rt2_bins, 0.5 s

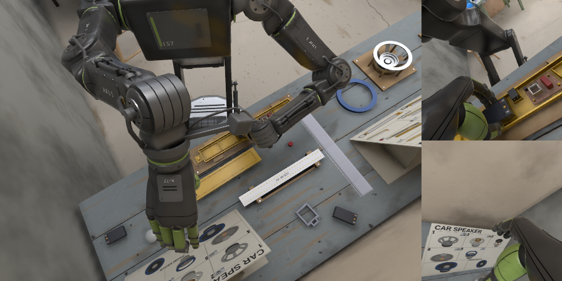R 610 59 462, 0 0 -100, 100 0 -1, 96, tips 15 -12 123, 21 106 124, 4 106 125, -13 107 122, -28 104 102. L 271 184 39, -2 -1 -100, 87 50 -3, 29, tips 15 -24 124, 23 -68 125, 6 -68 125, -10 -43 56, -22 -42 51. Base. Camera 675 134 951, -37 -8 -93, 1 100 -8

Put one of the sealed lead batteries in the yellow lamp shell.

0 128 128 128 128 128 128 0 128 128 128 128 128 128 128 128 128 128 128 128 128 128 128 128 128 129 128 130 128 151 125 155 136 129 111 131 128 113 132 128 128 128 128 128 128 128 128 128
